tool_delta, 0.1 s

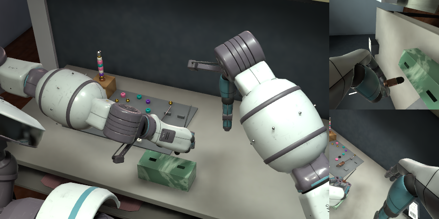R 150 765 992, 0 100 0, 26 0 96, 119, tips 21 -14 152, 30 130 154, 6 130 155. L 22 936 1073, 19 59 79, -94 -11 31, 5, tips 22 -41 153, 24 -77 154, 9 -55 79. Base. Camera 1071, -2 61 79, 100 3 0

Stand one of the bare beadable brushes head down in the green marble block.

R500500500t500500500i500500500 L516488483499483500495t501487497i502512497m500500500
